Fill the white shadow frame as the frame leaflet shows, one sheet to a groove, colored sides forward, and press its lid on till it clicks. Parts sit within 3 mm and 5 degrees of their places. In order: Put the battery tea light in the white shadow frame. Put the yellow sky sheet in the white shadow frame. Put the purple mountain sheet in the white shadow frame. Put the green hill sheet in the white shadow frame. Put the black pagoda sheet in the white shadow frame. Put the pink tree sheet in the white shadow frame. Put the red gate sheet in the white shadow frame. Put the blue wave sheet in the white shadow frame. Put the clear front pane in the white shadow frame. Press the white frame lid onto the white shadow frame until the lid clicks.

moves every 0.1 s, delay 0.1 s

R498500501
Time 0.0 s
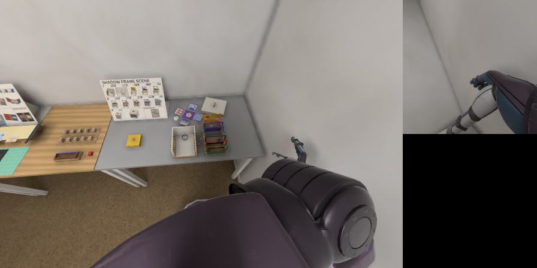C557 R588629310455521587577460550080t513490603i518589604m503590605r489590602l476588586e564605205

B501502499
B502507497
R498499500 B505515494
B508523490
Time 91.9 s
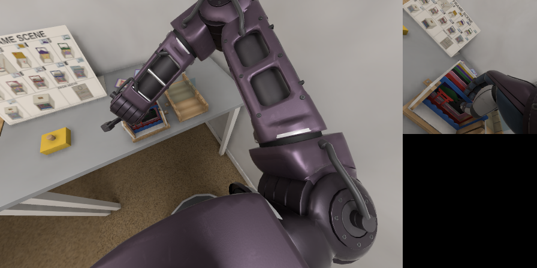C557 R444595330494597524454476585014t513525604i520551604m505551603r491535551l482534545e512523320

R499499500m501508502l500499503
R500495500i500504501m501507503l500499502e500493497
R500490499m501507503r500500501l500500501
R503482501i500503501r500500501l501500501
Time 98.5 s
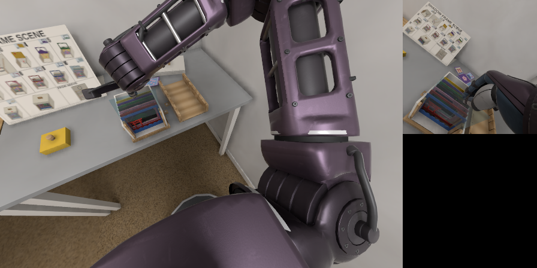C557 R448573328484598514456480588000t513536604i520544605m505545605r492535548l482534543e528510317

R498503499
R499500499
hold
hold
R495512497503500496500
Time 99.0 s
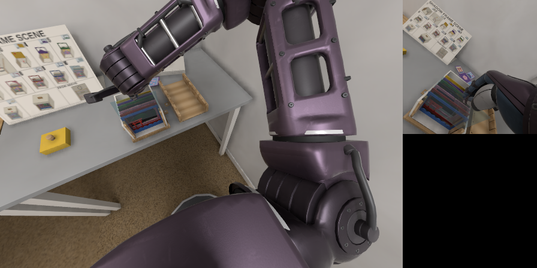C557 R448575328485598514456480588000t513536604i520544605m505545605r492535548l482534543e526511318

R492525495504500493500e472506499
R492538495504500493500e470514502
R496541497e477521505
R499536498
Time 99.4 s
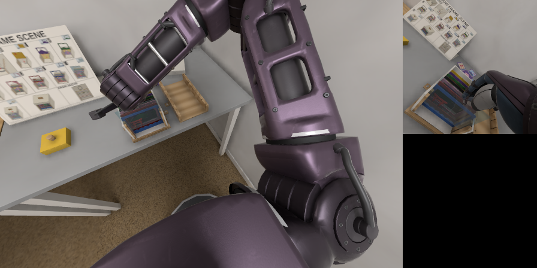C557 R446586327492598518454480587000t513536604i520544605m505545605r492535548l482534543e519514318

R500525499
R500514499
Rt507537474i494477487m498481487r500501499l500501499
hold
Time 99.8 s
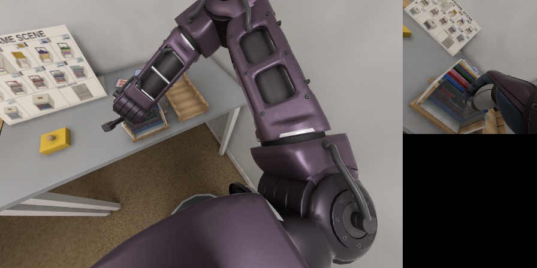C557 R446594327492598519455480587000t513536604i520544605m505544605r492535548l482534543e514521320

hold
Rt505530482i495482491m499485491
Rt501511496i499494498m500495498
Rt500499500i500501500m500501500
R500500499t500497500i500503500m500503500
Rt500496500i500505500m500505500
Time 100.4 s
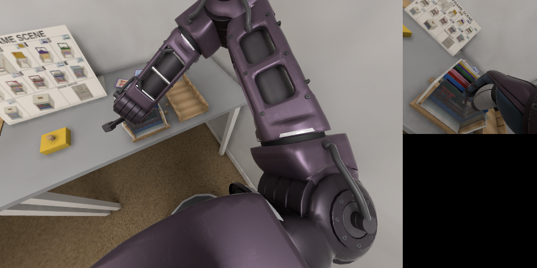C557 R446595327492598519455480587000t513535604i521545606m505545605r492536547l482535542e514521320

Rt500491499i500509499m500510500r500498502l500499501
R499500499t500492500i499507499m500511500r500499505l500498504
Rt499495500i499504500m500511501r500499504l501497504
Rm500510502l501499505
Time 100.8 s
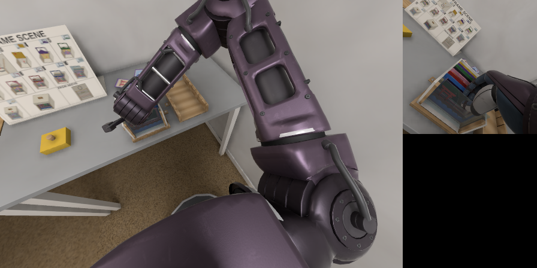C557 R446595327492598519454480587010t513527604i520551605m505550603r492534549l481534544e514521320

R499500500i500502501m500509503r500501503
R499498500m501509503r500500503
R500493499r500500503l500500502
R501487499500499499500t500493500i500510500m501515502
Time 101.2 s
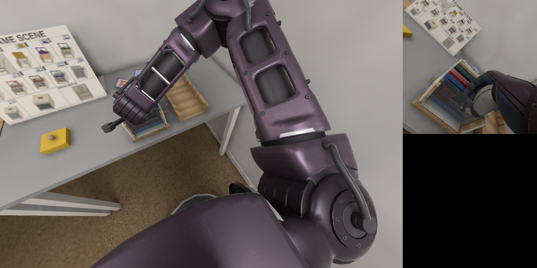C557 R446594326492598519455480587015t512526604i519553605m505554604r492535553l482533548e514521320

R507476502501497499500t500490500i500510500m500519501r500500501
R515469507502495497500m500505500r500500501e527476495
R529475517503491495500m500497500e541480498
R540487527504488493500m500493500e552489501
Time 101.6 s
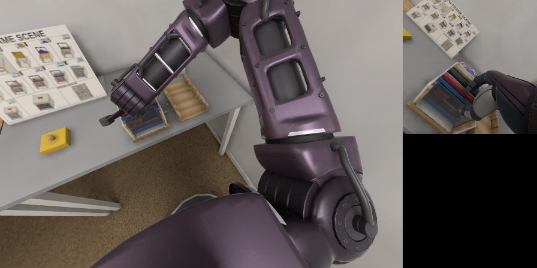C557 R449586327493598519451480585036t512518604i520562605m506571605r492534555l482533550e520515319

R546496533505485492500e562504505
R547499534505485492500e565515504
R547499533505485492500e567524502
R547499533505485492500e565529498
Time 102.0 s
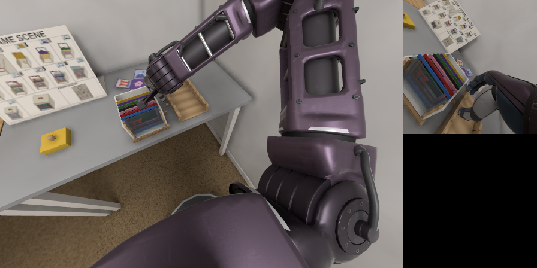C557 R466583339499597525435481573035t512516604i520563605m506564606r492534555l482533550e543515320

R546498533506484491500e560528493
R545498533506485492500e553527489
R538499527505487493500e541522488
R529499520504490495500e528515490
